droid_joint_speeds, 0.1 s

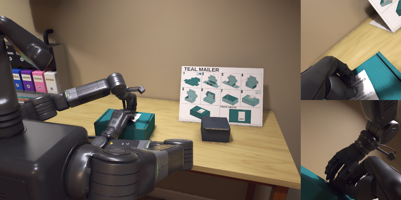R joints 69 19 -96 103 -39 -97 97, 569 -32 112, 91 -13 -39, 39 -5 92, 0, tips 15 40 124, 21 53 126, 4 54 126, -13 50 121, -27 50 109. L joints 84 3 -71 63 40 -78 56, 649 -33 98, 5 0 -100, -100 1 -5, 12, tips 15 -34 124, 21 -61 125, 4 -61 125, -12 -61 122, -28 -63 109. Torso joints 263. Base. Camera -304 -394 608, 88 25 -40, 26 -97 -2

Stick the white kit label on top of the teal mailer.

[0.14, 0.05, 0.19, 0.17, 0.68, 0.05, -0.16, 0.95, -0.001, -0.054, 0.001, -0.001, 0.047, 0.000, 0.005, 0.043, 0.000, -0.006, 0.062, 0.007, -0.005, 0.069, 0.005, -0.01, 0.00, 0.00, 0.00, 0.00, 0.00, 0.00, 0.84, 0.008, 0.009, 0.000, 0.000, 0.000, 0.000, 0.000, 0.000, 0.000, 0.000, 0.000, 0.000, 0.000, 0.000, 0.000, 0.003, 0.000, 0.000, 0.00]
